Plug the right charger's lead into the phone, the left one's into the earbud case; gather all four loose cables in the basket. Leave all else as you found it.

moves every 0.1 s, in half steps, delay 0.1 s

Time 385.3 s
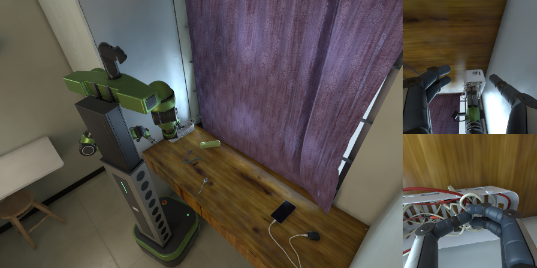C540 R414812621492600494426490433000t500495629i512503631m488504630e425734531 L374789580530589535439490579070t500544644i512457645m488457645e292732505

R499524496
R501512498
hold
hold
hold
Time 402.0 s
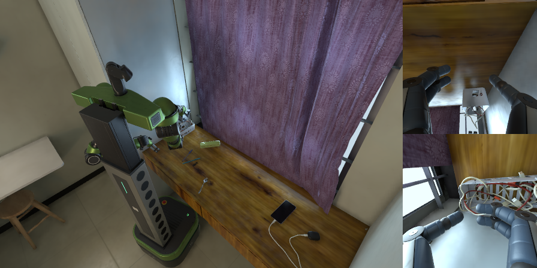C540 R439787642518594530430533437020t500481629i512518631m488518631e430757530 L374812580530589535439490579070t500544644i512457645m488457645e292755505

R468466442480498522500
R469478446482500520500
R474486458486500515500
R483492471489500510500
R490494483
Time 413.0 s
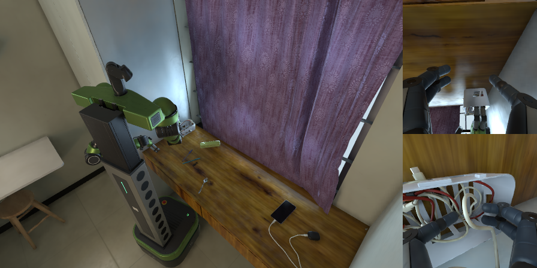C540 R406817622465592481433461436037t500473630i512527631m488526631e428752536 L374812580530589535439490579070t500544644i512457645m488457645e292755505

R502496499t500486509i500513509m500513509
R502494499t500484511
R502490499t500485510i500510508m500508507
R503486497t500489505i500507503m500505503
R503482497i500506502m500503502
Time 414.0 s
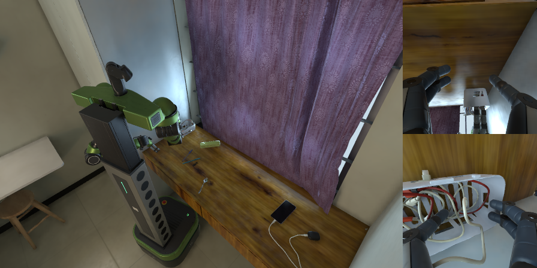C540 R408812622465592481433461436070t500453641i512542642m488539640e429753536 L374812580530589535439490579070t500544644i512457645m488457645e292755505

R510454501t500504498
R512448501t500504499
R514442502t500503499
R518434501502500499500
R527430499508500494500
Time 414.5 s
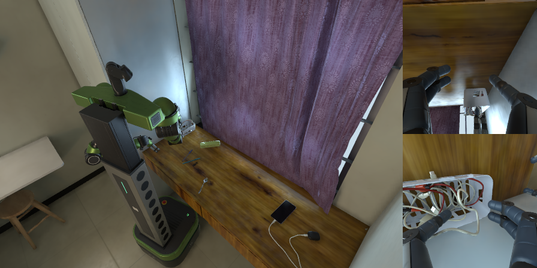C540 R410803623464592481433461436063t500459639i512539640m488539640e430752537 L374812580530589535439490579070t500544644i512457645m488457645e292755505

R538428496515502490500
R550432490523502483500
R559438487528504479500
R564442484533504476500
R566448484536504474500
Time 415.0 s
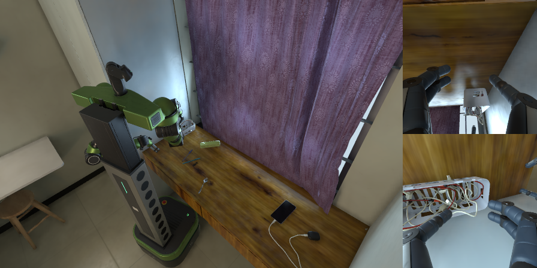C540 R418789623472596493430474433062t500460639i512539640m488539640e431755533 L374812580530589535439490579070t500544644i512457645m488457645e292755505

R562454485533504476500
R553462487528504479500
R538472489521502485500
R525482492513502489500
hold
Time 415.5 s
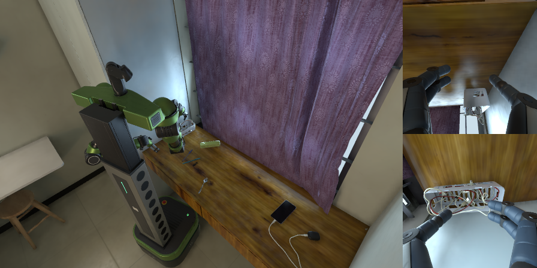C540 R430780621488598515426501433062t500460639i512539640m488539640e433762523 L374812580530589535439490579070t500544644i512457645m488457645e292755505

hold
hold
R502496486501498498500t500498502i500502502m500502502
R502496468500498494500t500496505i500504505m500504505
R502492438499498489500i500503505
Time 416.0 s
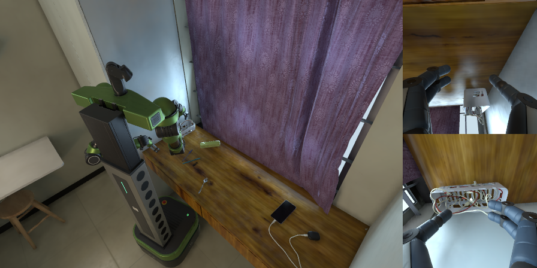C540 R432779620491598518426505433063t500459640i512540640m488540640e433763522 L374812580530589535439490579070t500544644i512457645m488457645e292755505

R501490409498498483500
R503486381496496476500
R504486360495496472500
R505484348494494469500
R505484346492494469500
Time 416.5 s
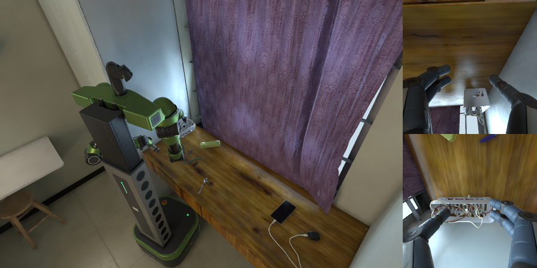C540 R432777602503599516429513431070t500456644i512543645m488543645e432769508 L374812580530589535439490579070t500544644i512457645m488457645e292755505

R504486358491496471500
R504488377492496475500
R504492408494498482500
R504494439495498486500
R503496466
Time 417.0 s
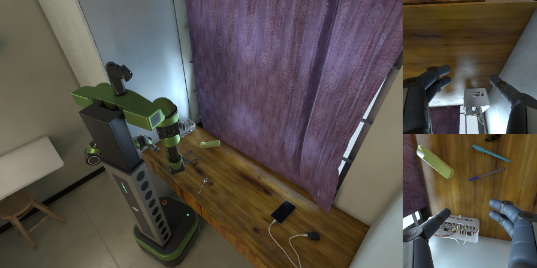C540 R433774575521597513435523428070t500456644i512543645m488543645e434774489 L374812580530589535439490579070t500544644i512457645m488457645e292755505

hold
hold
hold
hold
R501496498 L501494498
R501484498e500484500 L501484498e500486500
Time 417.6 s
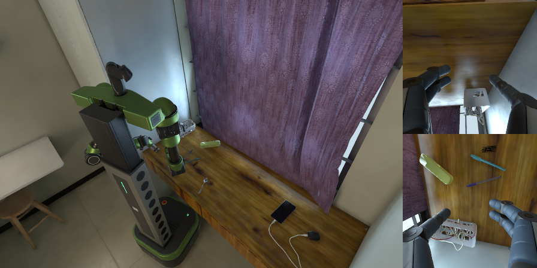C540 R434774571524596511436525428070t500456644i512543645m488543645e435774486 L374812580530589535439489579070t500544644i512457645m488457645e292755505

R500466500e500466500 L501466498e500468500
R500448500e499450502 L501448498e500452500
R501434498e498444508 L501434498e500446500
R501434498e498444506 L501434498e500446500
R501438498e499446504 L500438500e500446500
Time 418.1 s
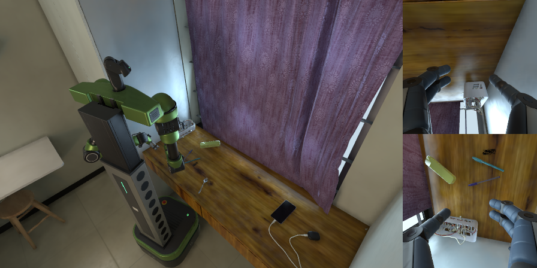C540 R434765571524596511436525428070t500456644i512543645m488543645e434767487 L374803580530589535439490579070t500544644i512457645m488457645e292748505

R501444498e500446500 L500444500e500446500
R501448498e501446498 L500446500e502446501
R501450498e501446496 L501450498e500446500
R501458498e504446491 L501458498e501448502
Re504462493 Le501462502
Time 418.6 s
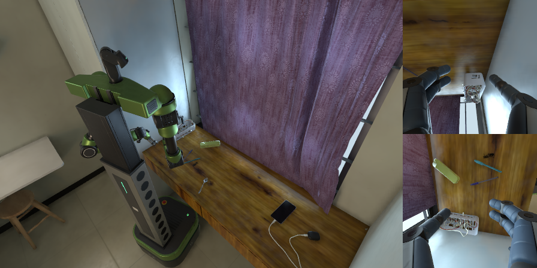C540 R434753571524596511436525428070t500456644i512543645m488543645e434756487 L374791580530589535439489579070t500544644i512457645m488457645e292737505

hold
hold
hold
hold
hold
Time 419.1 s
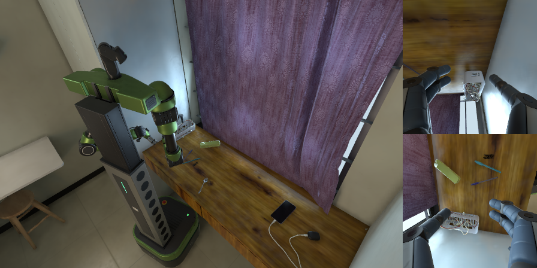C540 R434751571524596511436524428070t500456644i512543645m488543645e435751486 L374789580530589535439489579070t500544644i512457645m488457645e292732505

hold
R501498498
hold
hold
hold
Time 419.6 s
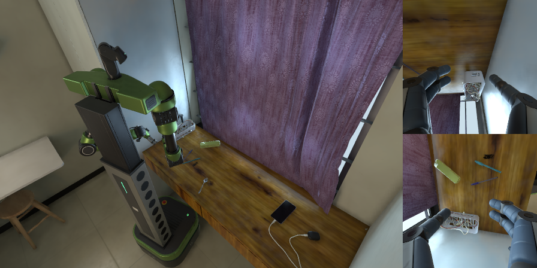C540 R434751571524596511436525428070t500456644i512543645m488543645e435751486 L374789580530589535439489579070t500544644i512457645m488457645e292732505

done
